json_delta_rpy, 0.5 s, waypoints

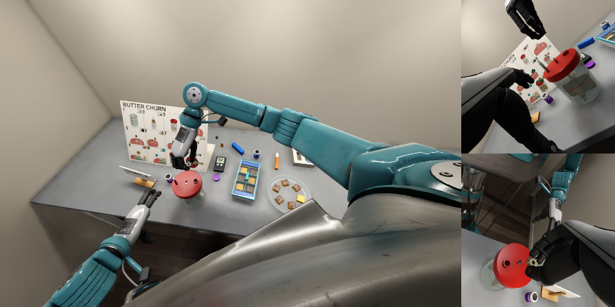R 423 -40 234, 3 4 -100, -53 85 2, 14, tips 15 31 124, 23 61 125, 6 60 125. L 339 121 143, 33 -17 -93, -82 44 -37, 96, tips 16 25 116, 21 -119 116, 4 -119 117. Base. Head -27 51. Camera 90 -33 665, 56 -28 -78, -45 -89 0

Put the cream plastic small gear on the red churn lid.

{"right": {"position": {"x": -11.6, "y": 30.4, "z": -30.0}, "rotation": {"roll": -2.2, "pitch": 1.7, "yaw": 7.9}, "grip": 0.01, "thumb": {"thumb_x": -0.2, "thumb_y": 11.3, "thumb_z": -3.1}, "index": {"index_x": -0.8, "index_y": -4.6, "index_z": -1.5}, "middle": {"middle_x": -0.2, "middle_y": -6.4, "middle_z": -2.8}}, "left": {"position": {"x": 0.9, "y": 0.3, "z": -0.3}, "thumb": {"thumb_x": -0.8, "thumb_y": 0.3, "thumb_z": -0.2}, "index": {"index_x": 0.0, "index_y": -0.8, "index_z": -0.6}, "middle": {"middle_x": -0.9, "middle_y": 0.7, "middle_z": -0.1}}, "base": {"forward": 0.1, "left": -0.1, "turn_left": 0.0}}
